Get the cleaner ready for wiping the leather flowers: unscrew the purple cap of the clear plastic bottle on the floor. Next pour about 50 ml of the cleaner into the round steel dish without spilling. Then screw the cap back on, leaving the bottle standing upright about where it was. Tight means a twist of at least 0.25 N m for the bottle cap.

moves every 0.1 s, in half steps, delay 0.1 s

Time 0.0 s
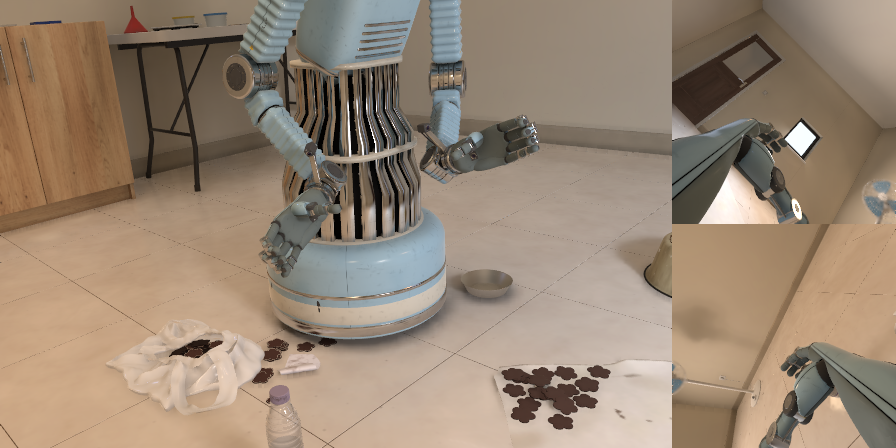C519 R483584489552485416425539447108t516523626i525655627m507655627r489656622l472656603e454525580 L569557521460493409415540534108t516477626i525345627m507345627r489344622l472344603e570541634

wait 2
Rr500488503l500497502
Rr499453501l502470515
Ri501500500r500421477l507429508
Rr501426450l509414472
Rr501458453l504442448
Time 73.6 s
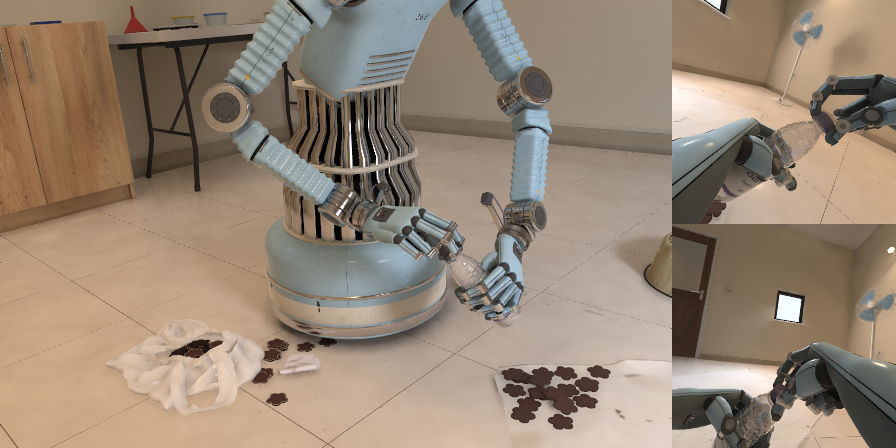C519 R546603502567574493537458417025t515563627i527604627m507603627r490565557l478563551e448536543 L554626505415552498496497600007t516429629i526401627m507411628r489402622l472374607e604546587

hold
hold
Rt505513499
hold
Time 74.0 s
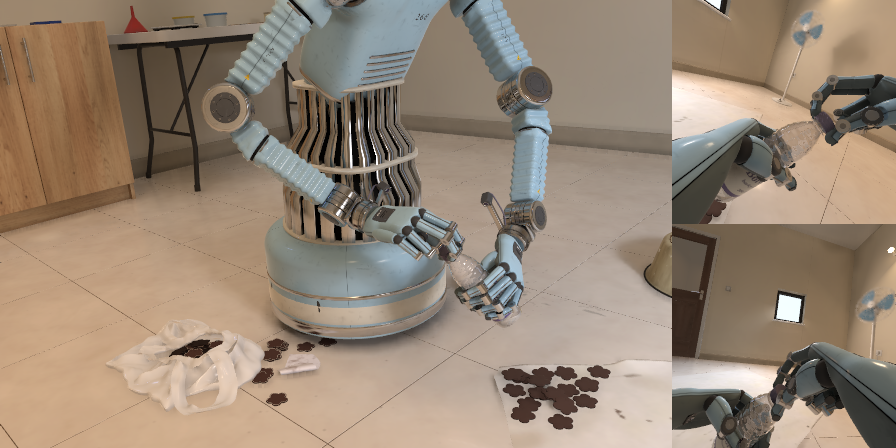C519 R546603502567574493537458417025t515563627i527604627m507603627r490565557l478563551e448536543 L554626505415552498496497600007t516429629i526401627m507411628r489402622l472374607e604546587

hold
Rt503511498i497489497m500490496
Rt501505500i499495499m500495499
Rt500500499i500501500m500501500
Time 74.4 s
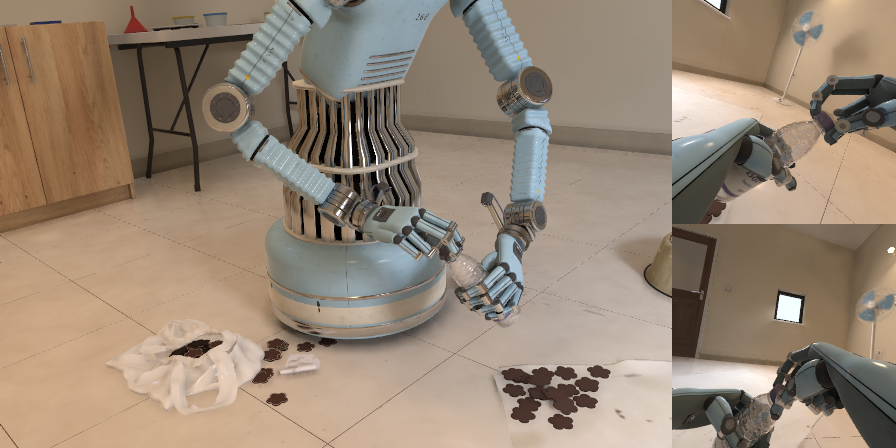C519 R546603502567574493537458417024t516563628i526604628m507603627r490565557l478563551e448536543 L554626505415552498496497600007t516429629i526401627m507411628r489402622l472374607e604546586

R500500500500500500500t500498499i500503500m499503500
Rt501496499i500505500m500504500
R500500500497496500500t501491500i501514499m500514499r500500502l500500502
R500500500493490500500t501492500i500515499m500514499r500498508l501498507
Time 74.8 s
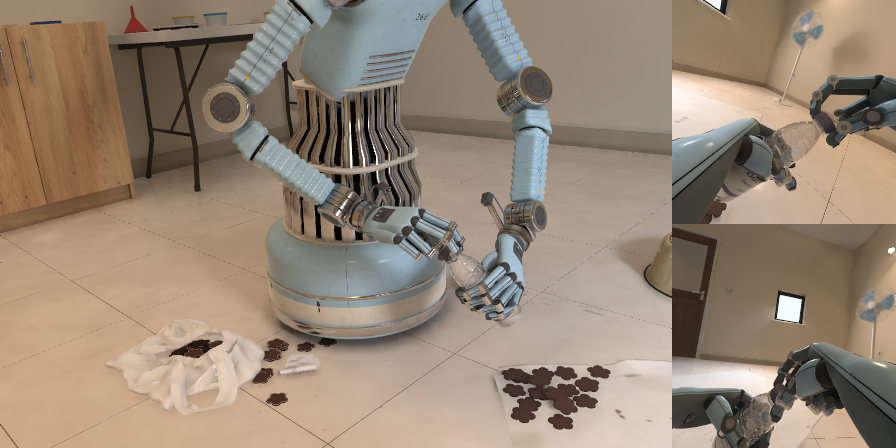C519 R546603502567574493538458417030t516561627i527608628m506607628r490565557l478563551e448536543 L555626504415552498496497600007t515429628i526401627m507411628r489402622l472374607e604546587

R500500500488486499500t500495500i499508499m500509499r500499506l501499504 Lt503487496i498509499r500501500
R499500502482480497500t500502500i499501500m500501500r500499509l502499506
R500498500480474498500t499504500i499498501r500500506l501501503
R500500500477470498500r500500506l501501503
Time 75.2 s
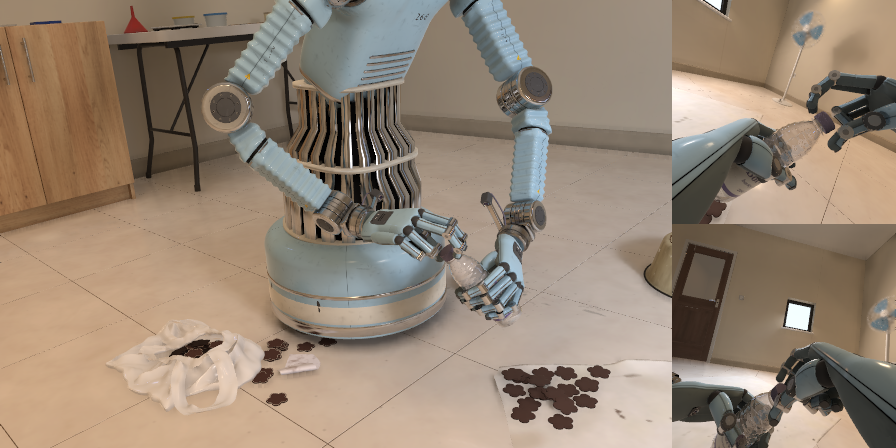C519 R546603502568573493546450426047t517556628i526620627m507619627r490563565l478561557e448535537 L555626505415552498496497600006t516428628i526401627m507411628r489402622l472374607e604546587

R499500502477470498500l501500502
R498500499477470498500i500499500r500500502l501500502
R498500499478472499500
R500500500484478499500l501500501
